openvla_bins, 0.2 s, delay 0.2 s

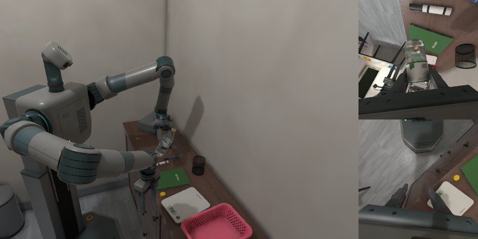R -144 393 1062, -5 89 46, 49 -38 78, 70. L -78 161 1387, 16 88 -45, 78 17 61, 61. Camera 972, 5 -89 -45

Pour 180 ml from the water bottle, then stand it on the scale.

128 128 128 128 128 128 140 144 146 98 124 149 123 116
